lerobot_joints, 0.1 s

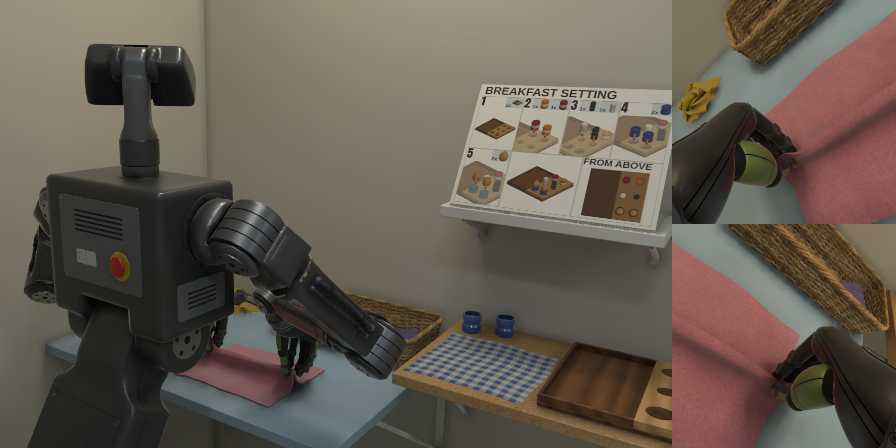R joints 41 26 -77 114 15 -89 77, 388 -38 46, -9 1 -100, 100 2 -9, 0, tips 15 38 125, 21 52 126, 3 50 125, -13 47 122, -28 49 110. L joints 15 46 -46 124 16 -78 57, 380 193 45, -9 0 -100, -100 -1 9, 0, tips 15 -38 125, 22 -53 126, 3 -51 125, -13 -47 122, -27 -49 109. Torso joints 474. Base. Camera -708 -872 707, 81 53 -23, 55 -83 2
{"right_j1.pos": 40.6, "right_j2.pos": 26.4, "right_j3.pos": -77.0, "right_j4.pos": 114.1, "right_j5.pos": 14.5, "right_j6.pos": -89.0, "right_j7.pos": 77.3, "right_grip.pos": 0, "right_thumb_x.pos": 15.1, "right_thumb_y.pos": 37.7, "right_thumb_z.pos": 125.0, "right_index_x.pos": 21.5, "right_index_y.pos": 51.7, "right_index_z.pos": 126.1, "right_middle_x.pos": 3.4, "right_middle_y.pos": 50.3, "right_middle_z.pos": 125.4, "right_ring_x.pos": -12.6, "right_ring_y.pos": 47.4, "right_ring_z.pos": 121.9, "right_little_x.pos": -27.9, "right_little_y.pos": 48.9, "right_little_z.pos": 109.5, "left_j1.pos": 15.5, "left_j2.pos": 46.5, "left_j3.pos": -46.3, "left_j4.pos": 123.9, "left_j5.pos": 16.3, "left_j6.pos": -78.3, "left_j7.pos": 57.4, "left_grip.pos": 0, "left_thumb_x.pos": 15.3, "left_thumb_y.pos": -38.4, "left_thumb_z.pos": 124.6, "left_index_x.pos": 22.0, "left_index_y.pos": -53.5, "left_index_z.pos": 126.0, "left_middle_x.pos": 3.1, "left_middle_y.pos": -51.3, "left_middle_z.pos": 125.1, "left_ring_x.pos": -12.7, "left_ring_y.pos": -46.9, "left_ring_z.pos": 121.8, "left_little_x.pos": -27.5, "left_little_y.pos": -49.0, "left_little_z.pos": 109.2, "t1.pos": 473.6, "forward.pos": 0.0, "left.pos": 0.0, "turn_left.pos": 0.0}

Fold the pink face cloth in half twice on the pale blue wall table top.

{"right_j1.pos": 41.9, "right_j2.pos": 26.1, "right_j3.pos": -75.0, "right_j4.pos": 116.6, "right_j5.pos": 19.1, "right_j6.pos": -93.2, "right_j7.pos": 76.1, "right_grip.pos": 0, "right_thumb_x.pos": 20.2, "right_thumb_y.pos": 75.3, "right_thumb_z.pos": 105.5, "right_index_x.pos": 18.6, "right_index_y.pos": 28.9, "right_index_z.pos": 114.8, "right_middle_x.pos": 4.8, "right_middle_y.pos": 40.3, "right_middle_z.pos": 120.0, "right_ring_x.pos": -12.6, "right_ring_y.pos": 47.7, "right_ring_z.pos": 121.9, "right_little_x.pos": -27.8, "right_little_y.pos": 49.3, "right_little_z.pos": 109.5, "left_j1.pos": 17.6, "left_j2.pos": 46.6, "left_j3.pos": -45.3, "left_j4.pos": 126.2, "left_j5.pos": 21.3, "left_j6.pos": -83.3, "left_j7.pos": 56.3, "left_grip.pos": 0, "left_thumb_x.pos": 20.1, "left_thumb_y.pos": -74.1, "left_thumb_z.pos": 106.0, "left_index_x.pos": 19.0, "left_index_y.pos": -32.1, "left_index_z.pos": 115.9, "left_middle_x.pos": 4.6, "left_middle_y.pos": -42.0, "left_middle_z.pos": 119.9, "left_ring_x.pos": -12.7, "left_ring_y.pos": -46.8, "left_ring_z.pos": 121.8, "left_little_x.pos": -27.3, "left_little_y.pos": -49.2, "left_little_z.pos": 109.2, "t1.pos": 473.6, "forward.pos": 0.0, "left.pos": 0.0, "turn_left.pos": 0.0}
